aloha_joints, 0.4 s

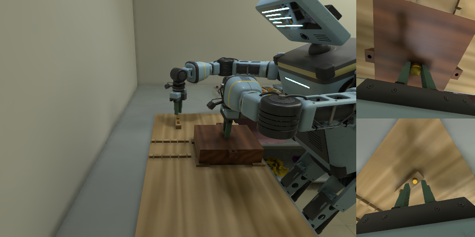R joints 111 41 -92 71 90 -86 -119, 605 -318 77, 0 1 -100, -51 -86 -1, 30. L joints 111 17 -89 106 87 -89 89, 415 1 103, 1 -3 -100, -1 -100 3, 27. Torso joints 436. Base. Camera 663 809 511, -5 -92 -39, -100 5 2
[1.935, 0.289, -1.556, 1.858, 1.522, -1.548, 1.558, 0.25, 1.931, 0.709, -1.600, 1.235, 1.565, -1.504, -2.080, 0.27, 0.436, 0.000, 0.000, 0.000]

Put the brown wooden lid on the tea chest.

[1.929, 0.296, -1.571, 1.858, 1.518, -1.562, 1.556, 0.17, 1.932, 0.704, -1.601, 1.236, 1.564, -1.506, -2.075, 0.27, 0.436, 0.000, 0.000, 0.000]
